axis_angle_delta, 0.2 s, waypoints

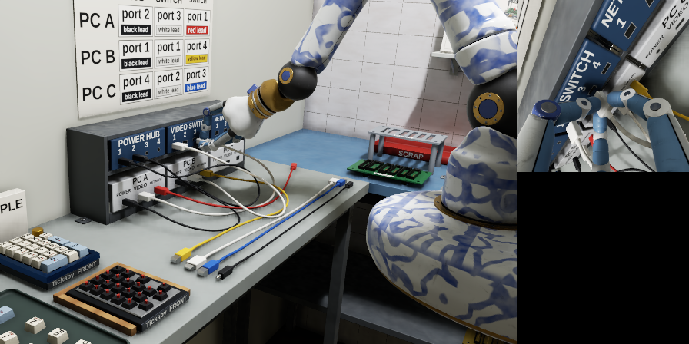R 620 9 119, 80 3 -60, -60 -5 -80, 12, tips 0 -11 142, 15 5 145, -14 4 145. Base. Camera -35 862 383, 50 -82 -29, -84 -54 6

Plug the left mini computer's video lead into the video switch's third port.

position: 0.3 0.0 0.0; rotation: -0.96 0.29 0.04 0.2; gripper: 0.0; thumb: 0.0 0.2 -0.1; index: -2.7 -0.4 -1.6; middle: 2.7 -0.5 -1.7
